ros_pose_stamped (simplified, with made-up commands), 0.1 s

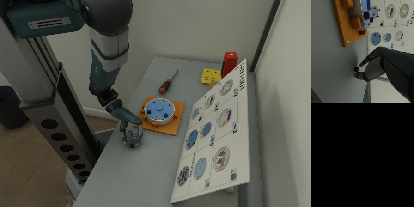R 212 -291 23, -19 -63 -75, 95 -32 3, 11, tips 16 28 125, 15 66 125, 7 43 74. Base. Camera 248 -704 632, 11 69 -71, 98 -21 -5
pose: {position: {x: 0.2117, y: -0.2911, z: 0.0230}, orientation: {x: 0.764, y: 0.540, z: -0.278, w: 0.216}}
gripper: {position: 0.0112}
thumb: {thumb_x: 0.0156, thumb_y: 0.0283, thumb_z: 0.1248}
index: {index_x: 0.0153, index_y: 0.0658, index_z: 0.1252}
middle: {middle_x: 0.0067, middle_y: 0.0431, middle_z: 0.0742}
base: {forward: 0.0000, left: 0.0000, turn_left: 0.000}

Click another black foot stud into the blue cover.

pose: {position: {x: 0.2112, y: -0.2913, z: 0.0161}, orientation: {x: 0.764, y: 0.540, z: -0.277, w: 0.217}}
thumb: {thumb_x: 0.0155, thumb_y: 0.0283, thumb_z: 0.1248}
index: {index_x: 0.0152, index_y: 0.0656, index_z: 0.1251}
middle: {middle_x: 0.0066, middle_y: 0.0433, middle_z: 0.0737}
